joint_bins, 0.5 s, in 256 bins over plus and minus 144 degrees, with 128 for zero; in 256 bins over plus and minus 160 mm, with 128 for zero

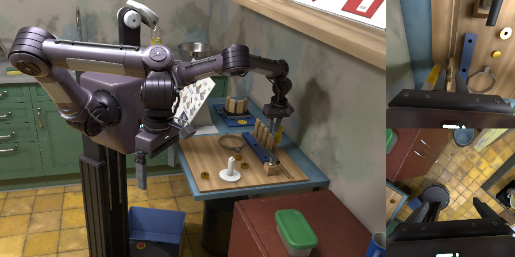R joints -5 143 24 108 -81 54 128, 405 -313 337, 0 0 -100, 0 -100 0, 110. L joints 117 -5 112 95 64 29 -46, 428 498 127, -6 6 -100, -69 -72 0, 23. Torso joints 719. Base. Camera 850 -908 842, -45 77 -46, 85 53 5

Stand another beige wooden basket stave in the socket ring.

128 128 128 128 128 128 128 255 125 128 130 128 126 125 128 53 128 128 128 128
